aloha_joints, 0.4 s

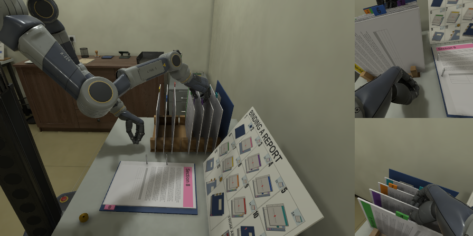R joints 21 49 -59 67 22 -52 60, 675 -74 215, 17 39 -90, 96 -26 7, 7, tips 15 37 124, 21 59 125, 4 59 125, -12 58 121, -27 60 109. L joints 19 16 -84 81 -11 -55 85, 381 -104 50, -7 -39 -92, -99 -6 10, 0, tips 15 -42 124, 22 -51 126, 4 -49 125, -12 -51 122, -28 -53 109. Torso joints 680. Base. Camera 339 -854 561, 26 84 -48, 96 -29 1
[0.327, 0.275, -1.468, 1.422, -0.184, -0.952, 1.488, 0.00, 0.015, -0.042, 0.124, 0.022, -0.051, 0.126, 0.004, -0.049, 0.125, -0.012, -0.051, 0.122, -0.028, -0.053, 0.109, 0.365, 0.847, -1.027, 1.172, 0.382, -0.900, 1.049, 0.08, 0.015, 0.037, 0.124, 0.021, 0.059, 0.125, 0.004, 0.059, 0.125, -0.012, 0.058, 0.121, -0.027, 0.060, 0.109, 0.680, 0.000, 0.000, 0.000]

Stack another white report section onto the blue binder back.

[0.327, 0.275, -1.468, 1.422, -0.184, -0.952, 1.488, 0.00, 0.015, -0.044, 0.123, 0.021, -0.049, 0.125, 0.004, -0.049, 0.125, -0.012, -0.051, 0.122, -0.028, -0.053, 0.109, 0.367, 0.835, -1.029, 1.173, 0.372, -0.893, 1.051, 0.00, 0.017, 0.060, 0.114, 0.020, 0.047, 0.121, 0.004, 0.052, 0.123, -0.012, 0.054, 0.121, -0.027, 0.057, 0.109, 0.680, 0.000, 0.000, 0.000]
